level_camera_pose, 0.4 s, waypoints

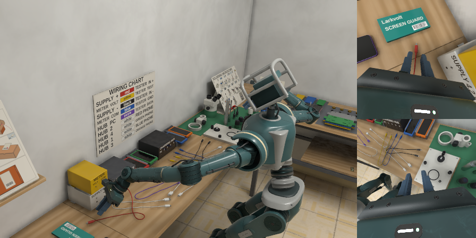R 449 828 1978, -67 74 -5, -7 1 100, 26. L -303 1028 1213, -61 74 -26, -38 1 92, 22. Base. Camera 1087, 2 43 90, 100 -4 0
R612707745433574495493501600026 L424757553439574474462501592022 B500500500

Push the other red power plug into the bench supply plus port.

L419762551439575473461501592022
